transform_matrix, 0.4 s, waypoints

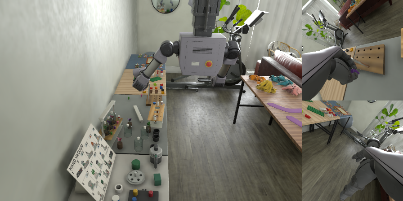R 619 -250 203, 0 0 -100, 100 0 0, 96, tips 15 -12 123, 26 105 124, 5 106 125, -16 106 122, -40 102 103. L 464 420 177, 15 15 -98, -70 72 1, 7, tips 15 -35 124, 21 -57 125, 5 -56 125, -12 -41 58, -27 -38 54. Base. Camera -1537 257 1092, 89 4 -46, 5 -100 1
right matrix: 0.000 1.000 -0.002 0.619 1.000 0.000 0.002 -0.250 0.002 -0.002 -1.000 0.203; gripper: 0.096; thumb: 0.015 -0.012 0.123; index: 0.026 0.105 0.124; middle: 0.005 0.106 0.125; ring: -0.016 0.106 0.122; little: -0.040 0.102 0.103
left matrix: -0.702 -0.697 0.149 0.464 -0.679 0.717 0.155 0.420 -0.215 0.007 -0.977 0.177; gripper: 0.007; thumb: 0.015 -0.035 0.124; index: 0.021 -0.057 0.125; middle: 0.005 -0.056 0.125; ring: -0.012 -0.041 0.058; little: -0.027 -0.038 0.054
base: 0.000 0.000 0.000

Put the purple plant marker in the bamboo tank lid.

right matrix: 0.000 1.000 -0.001 0.620 1.000 0.000 0.000 -0.250 0.000 -0.001 -1.000 0.203
left matrix: -0.928 -0.321 0.190 0.362 -0.313 0.947 0.068 0.355 -0.202 0.004 -0.979 0.160; gripper: 0.000; thumb: 0.016 -0.046 0.121; index: 0.021 -0.053 0.123; middle: 0.005 -0.050 0.122; ring: -0.012 -0.042 0.056; little: -0.027 -0.039 0.051
